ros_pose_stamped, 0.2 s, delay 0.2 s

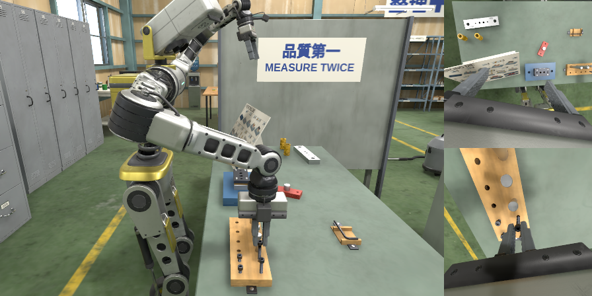R 339 -447 84, 0 0 -100, 100 -3 0, 12. L 395 210 520, 28 -9 -96, -30 -96 0, 110. Base. Camera 232 -1042 509, 2 95 -30, 100 -2 0
right_pose: {position: {x: 0.3389, y: -0.4472, z: 0.0843}, orientation: {x: -0.719, y: -0.695, z: 0.000, w: 0.000}}
right_gripper: {position: 0.0120}
left_pose: {position: {x: 0.3950, y: 0.2095, z: 0.5196}, orientation: {x: 0.978, y: -0.148, z: 0.145, w: 0.024}}
left_gripper: {position: 0.1100}
base: {forward: 0.0000, left: 0.0000, turn_left: 0.000}

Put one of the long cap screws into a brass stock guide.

right_pose: {position: {x: 0.3360, y: -0.4317, z: 0.1397}, orientation: {x: -0.662, y: -0.750, z: 0.001, w: 0.003}}
right_gripper: {position: 0.0001}
left_pose: {position: {x: 0.3948, y: 0.2093, z: 0.5196}, orientation: {x: 0.978, y: -0.148, z: 0.145, w: 0.024}}
